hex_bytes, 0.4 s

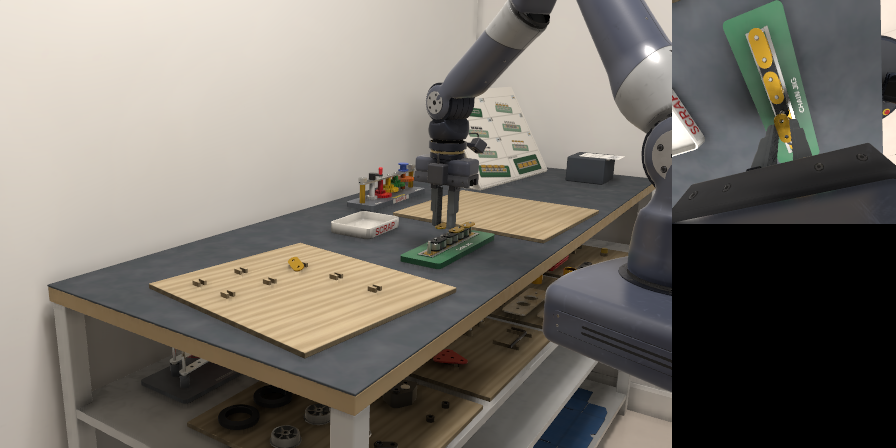R 207 314 1243, 0 100 1, 81 1 -59, 19. Base. Camera 381, 0 25 97, 100 -1 0

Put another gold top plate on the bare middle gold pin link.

8218178608047F27E5FF1800800800
